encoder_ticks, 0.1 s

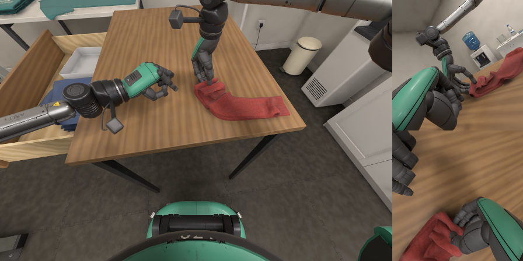R joints 115 18 -104 73 102 -79 18, 559 -37 868, -44 -30 -85, 69 49 -53, 17, tips 16 35 122, 21 65 124, 4 68 125, -12 67 121, -28 69 109. L joints 64 73 -70 126 -26 2 97, 500 69 891, 41 -58 -70, -42 57 -71, 0, tips 21 -44 81, 17 -48 125, 6 -44 74, -10 -40 66, -22 -39 60. Torso joints 161. Base. Head 0 46. Camera 177 0 1185, 51 0 -86, 0 -100 0
3354,2253,866,2878,3208,1153,2254,17,16,35,122,21,65,124,4,68,125,-12,67,121,-28,69,109,2776,2874,1257,3483,1753,2067,3150,0,21,-44,81,17,-48,125,6,-44,74,-10,-40,66,-22,-39,60,161,0,0,2048,2049,2570

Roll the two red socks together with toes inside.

3363,2331,868,3002,3148,1247,2311,30,15,25,124,21,69,125,4,69,125,-12,70,122,-28,72,109,2775,2874,1257,3483,1753,2067,3150,0,21,-44,81,18,-48,125,6,-43,75,-10,-40,67,-22,-38,60,162,0,0,2048,2049,2569
